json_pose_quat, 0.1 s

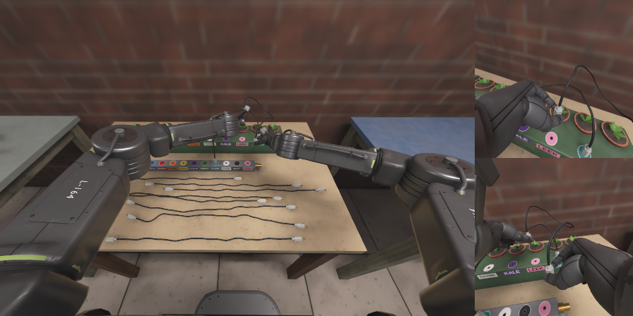R 638 -72 963, 32 63 -71, 90 -43 3, 3, tips 13 29 104, 13 50 106, 5 38 52, -9 36 47, -18 35 43. L 742 -15 979, 47 -59 -65, -79 -61 -2, 2, tips 13 -30 104, 13 -50 106, 6 -38 53, -8 -37 46, -18 -35 42. Base. Camera 135 0 1407, 68 1 -73, 1 -100 0
{"right": {"position": [0.638, -0.072, 0.963], "rotation": [0.194, -0.778, -0.498, -0.331], "gripper": 0.003, "thumb": [0.013, 0.029, 0.104], "index": [0.013, 0.050, 0.106], "middle": [0.005, 0.038, 0.052], "ring": [-0.009, 0.036, 0.047], "little": [-0.018, 0.035, 0.043]}, "left": {"position": [0.742, -0.015, 0.979], "rotation": [0.174, 0.814, -0.406, 0.377], "gripper": 0.002, "thumb": [0.013, -0.030, 0.104], "index": [0.013, -0.050, 0.106], "middle": [0.006, -0.038, 0.053], "ring": [-0.008, -0.037, 0.046], "little": [-0.018, -0.035, 0.042]}, "base": [0.000, 0.000, 0.000]}

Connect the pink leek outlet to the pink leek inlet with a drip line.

{"right": {"position": [0.631, -0.048, 0.911], "rotation": [0.201, -0.757, -0.534, -0.318], "gripper": 0.000, "thumb": [0.014, 0.049, 0.096], "index": [0.017, 0.029, 0.097]}, "left": {"position": [0.746, -0.015, 0.940], "rotation": [0.175, 0.810, -0.411, 0.379], "gripper": 0.000, "thumb": [0.014, -0.052, 0.094], "index": [0.017, -0.026, 0.094], "little": [-0.018, -0.035, 0.043]}}
